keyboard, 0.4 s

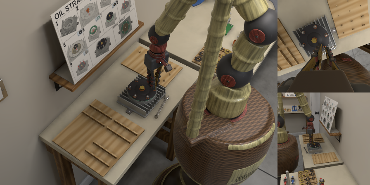R 101 1220 1076, -1 100 0, 82 1 57, 13. Camera 1329, 2 77 64, 100 -3 0

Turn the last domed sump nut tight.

> d5 f14 q5
